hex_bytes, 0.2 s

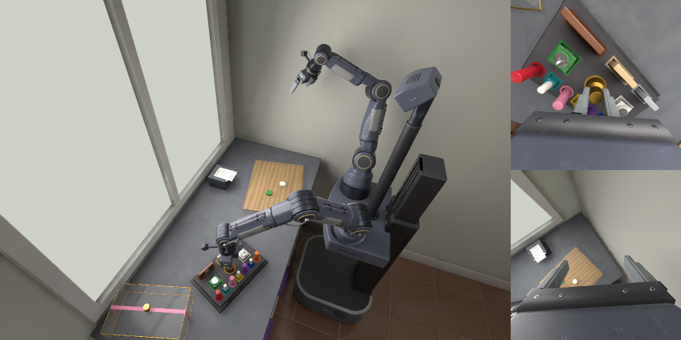R 231 657 1291, -30 88 36, 77 0 64, 105. L -109 1094 552, -1 100 0, 6 0 100, 23. Base. Camera 1169, 0 70 72, 100 0 0

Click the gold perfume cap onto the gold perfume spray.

8047F18048008008000C680B7F7772800800800FFB800800800
